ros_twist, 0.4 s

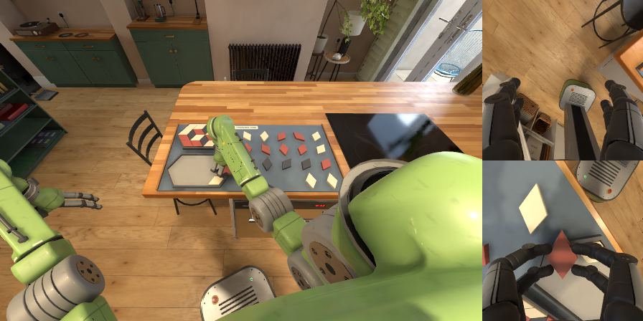R 535 -157 56, -1 -1 -100, -45 89 0, 26, tips 19 -21 131, 18 20 131, -18 20 131, -18 -22 132. L 508 382 153, 0 0 -100, 29 -96 0, 126, tips 18 74 147, 18 -74 147, -18 -74 147, -18 74 147. Base. Head -25 53. Camera 102 -30 714, 55 -25 -80, -42 -91 0

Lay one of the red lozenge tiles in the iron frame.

right_twist: {linear: {x: 0.051, y: 0.087, z: -0.022}, angular: {x: -0.01, y: 0.00, z: 0.31}}
right_gripper: {position: 0.011}
right_thumb: {thumb_x: 0.000, thumb_y: 0.000, thumb_z: 0.000}
right_index: {index_x: 0.000, index_y: 0.000, index_z: 0.000}
right_middle: {middle_x: 0.000, middle_y: 0.000, middle_z: 0.000}
right_ring: {ring_x: 0.000, ring_y: 0.000, ring_z: 0.000}
left_twist: {linear: {x: 0.000, y: 0.001, z: -0.001}, angular: {x: 0.00, y: 0.00, z: 0.00}}
left_gripper: {position: 0.126}
left_thumb: {thumb_x: 0.000, thumb_y: 0.000, thumb_z: 0.000}
left_index: {index_x: 0.000, index_y: 0.000, index_z: 0.000}
left_middle: {middle_x: 0.000, middle_y: 0.000, middle_z: 0.000}
left_ring: {ring_x: 0.000, ring_y: 0.000, ring_z: 0.000}
cmd_vel: {linear: {x: 0.000, y: 0.000}, angular: {z: 0.000}}
head: {pan: 0.00, tilt: 0.00}
